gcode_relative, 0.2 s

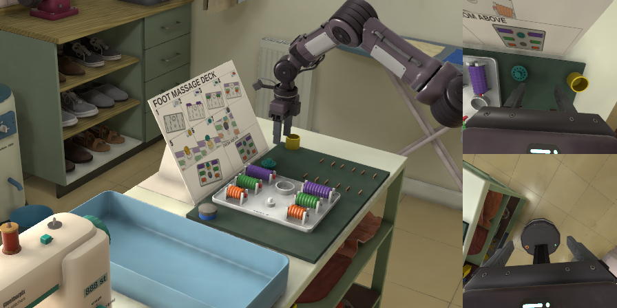R 375 -21 136, 0 0 -100, 0 -100 0, 110. L 486 544 91, -1 0 -100, 83 -56 0, 60. Base. Camera -1269 884 897, 89 -10 -44, -9 -100 5

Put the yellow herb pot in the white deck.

T2 G91 G1 X40.7 Y-26.6 Z-0.8
